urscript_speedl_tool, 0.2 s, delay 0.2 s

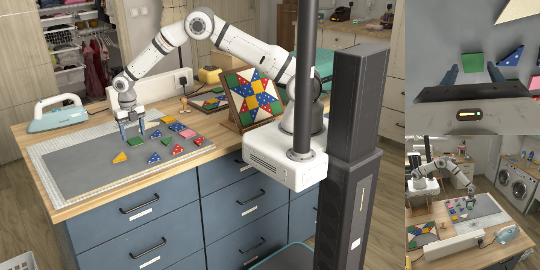R -328 637 1322, 0 100 0, 85 0 52, 69. Base. Camera 683, -3 45 89, 100 8 0

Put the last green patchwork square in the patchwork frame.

speedl(in_tool([-0.002, 0.004, 0.016, 0.00, 0.01, 0.00]), a=5)
rq_move(139)
set_base([0.000, 0.000, 0.00])
